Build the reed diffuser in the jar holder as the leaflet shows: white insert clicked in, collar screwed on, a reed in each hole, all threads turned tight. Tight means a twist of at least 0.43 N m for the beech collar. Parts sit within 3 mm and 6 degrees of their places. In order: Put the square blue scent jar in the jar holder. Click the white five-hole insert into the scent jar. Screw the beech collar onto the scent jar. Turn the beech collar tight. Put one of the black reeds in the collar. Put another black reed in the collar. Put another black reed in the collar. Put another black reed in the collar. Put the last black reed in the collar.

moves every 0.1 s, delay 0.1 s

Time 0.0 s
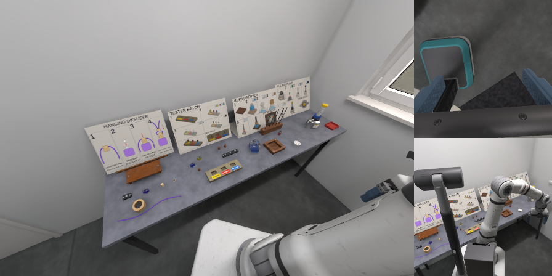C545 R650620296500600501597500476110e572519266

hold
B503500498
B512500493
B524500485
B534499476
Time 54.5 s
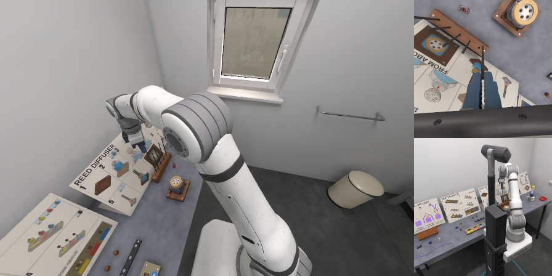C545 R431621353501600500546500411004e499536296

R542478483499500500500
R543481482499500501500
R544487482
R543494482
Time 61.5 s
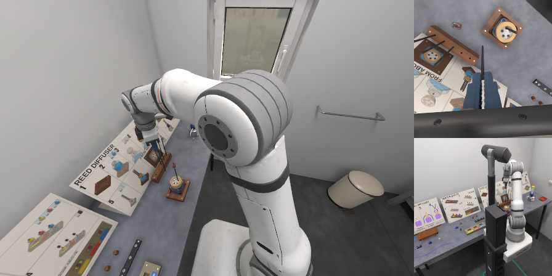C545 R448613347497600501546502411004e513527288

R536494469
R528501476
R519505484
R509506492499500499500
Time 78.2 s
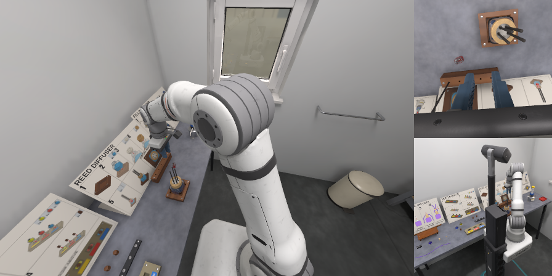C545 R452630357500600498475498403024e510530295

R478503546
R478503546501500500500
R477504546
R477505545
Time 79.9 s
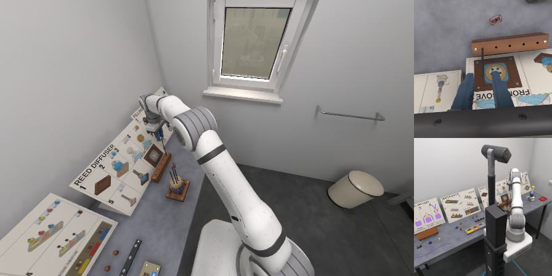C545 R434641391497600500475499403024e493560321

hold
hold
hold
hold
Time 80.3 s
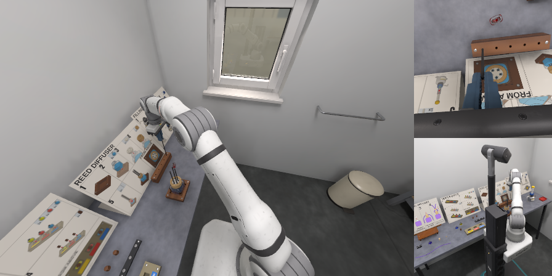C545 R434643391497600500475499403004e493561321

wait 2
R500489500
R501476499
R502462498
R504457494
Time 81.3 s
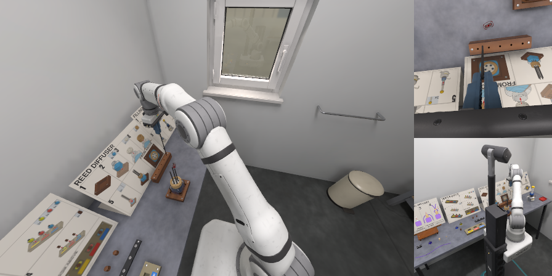C545 R439621381497600501474500403004e501543309

R518482455
R518482455
R518483454499500499500
R518486454
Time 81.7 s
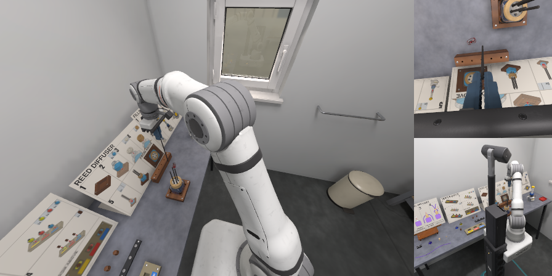C545 R447613362499600500475500403004e510530294

R518491455499500498500
R519495457
R515501466
R510506478
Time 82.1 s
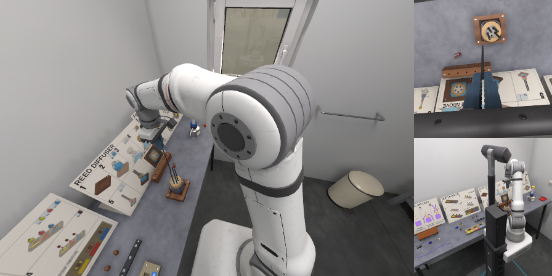C545 R454610343501600500475500403004e519523282

R505506490
R501502497
hold
hold
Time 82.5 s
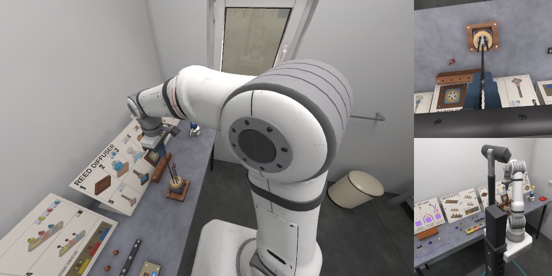C545 R456612339501600499475500403004e520522281

R499507500
R498514500
R499517500
R500516500
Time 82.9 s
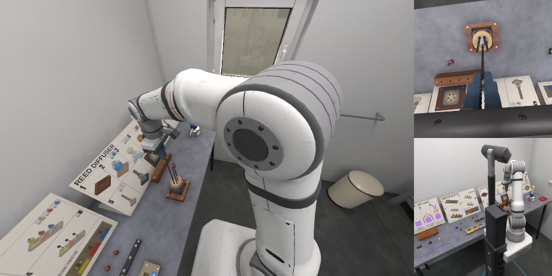C545 R456617339501600499475500403004e519523282

R501520499
R500526499
R500536500
R501541500
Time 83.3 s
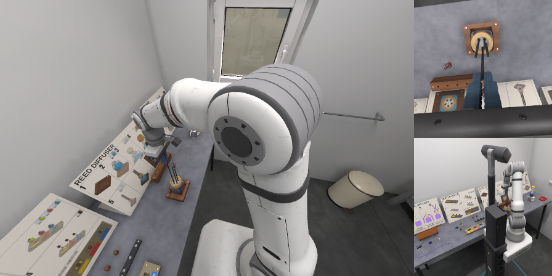C545 R456628339501600499475500403004e516525285

R501538500
R501528499
R500515499
hold
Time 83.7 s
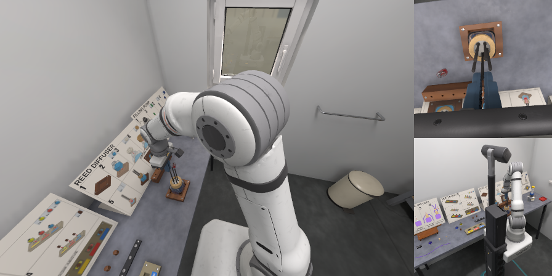C545 R456640339501600499475500403004e511527289

R500500500
hold
R500500500500500500510
R500500500500500500509
hold
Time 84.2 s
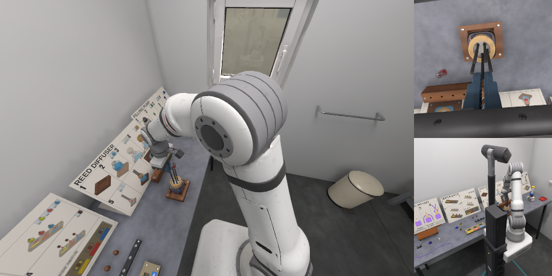C545 R456640339501600499475500403004e511527289

hold
R500498500
R500490500
R500480500
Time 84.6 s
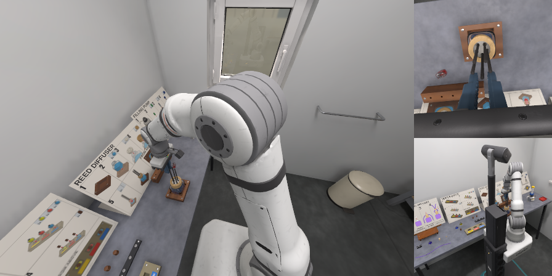C545 R456640339501600499475500403013e512527288

R499468497
R498461492
R495463482500500501500
R493470474
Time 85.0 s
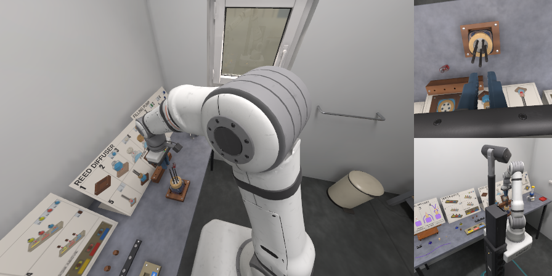C545 R456628338501600500475500403013e516524284

R493479475
R495487481500500500500
R497494490
hold
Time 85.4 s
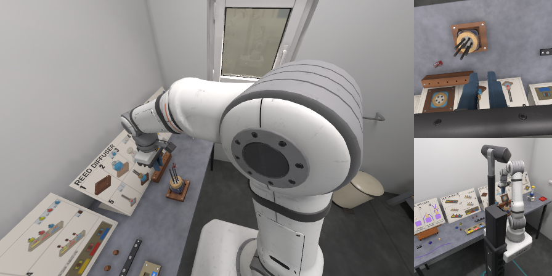C545 R453619328500600500475500403013e520521277

hold
hold
hold
hold
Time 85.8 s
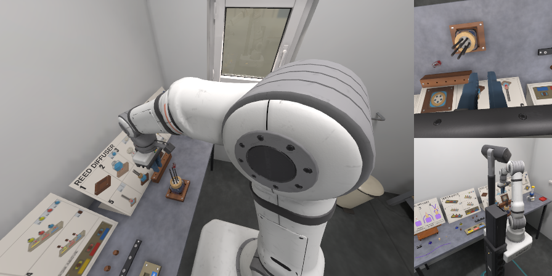C545 R453618327500600500475500403013e521521276

hold
hold
hold
hold
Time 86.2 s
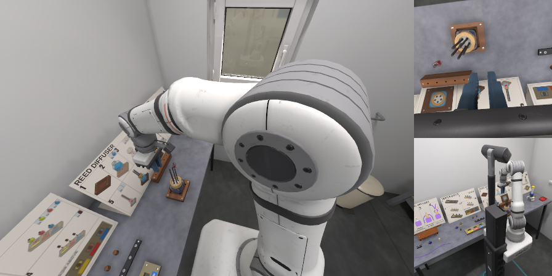C545 R453618327500600500475500403013e520521276

hold
hold
hold
hold
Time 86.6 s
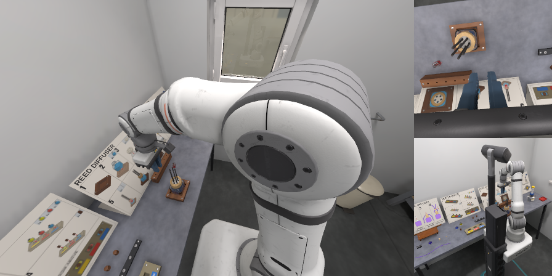C545 R453618327500600500475500403013e520521276

done
